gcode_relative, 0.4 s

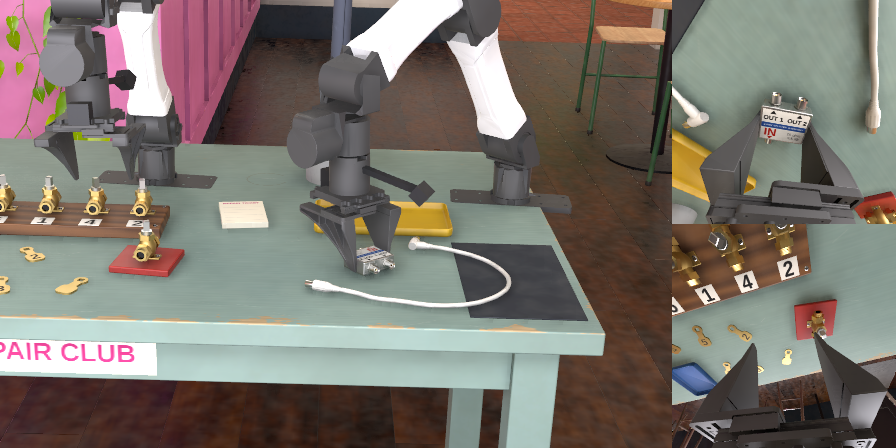R 399 -291 919, 5 6 -100, -2 100 6, 75. L 405 84 815, 0 3 -100, 68 -73 -3, 54. Camera 1857 145 1390, -94 -7 -34, -9 100 3

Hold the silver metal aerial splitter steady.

T2 G91 G1 X1.2 Y-10.6 Z12.2 A-1.4 B-0.7 C31.2 S44.4
